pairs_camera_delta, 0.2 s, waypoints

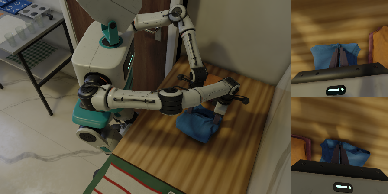R 353 120 1167, 1 64 76, -47 68 -56, 4. L 232 70 1212, 1 64 77, 49 -67 56, 7. Base. Camera 1013, -1 -64 -77

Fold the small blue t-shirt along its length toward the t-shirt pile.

R: position x=+1 y=-1 z=+1 rotation rx=+0.1 ry=+0.0 rz=+0.0 grip=+14 | L: position x=+1 y=-1 z=+1 grip=+13 | base forward=+0 left=+0 turn_left=+0.0
